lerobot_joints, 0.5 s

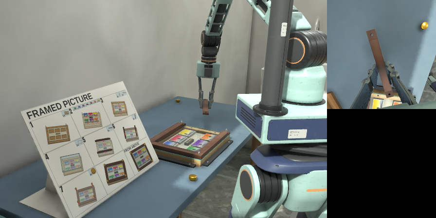R joints -28 46 -16 97 19 40 15, 534 148 87, 0 1 -100, -23 -97 -1, 23. Torso joints 414. Base. Camera -940 536 516, 95 -13 -29, -13 -99 2
{"j1.pos": -27.7, "j2.pos": 46.0, "j3.pos": -15.8, "j4.pos": 96.5, "j5.pos": 18.9, "j6.pos": 39.6, "j7.pos": 14.9, "grip.pos": 17, "t1.pos": 413.8, "forward.pos": 0.0, "left.pos": 0.0, "turn_left.pos": 0.0}

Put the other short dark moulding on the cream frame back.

{"j1.pos": -28.8, "j2.pos": 32.9, "j3.pos": -2.8, "j4.pos": 119.6, "j5.pos": 4.0, "j6.pos": 27.2, "j7.pos": -17.9, "grip.pos": 9, "t1.pos": 413.7, "forward.pos": 0.1, "left.pos": 0.0, "turn_left.pos": 0.0}
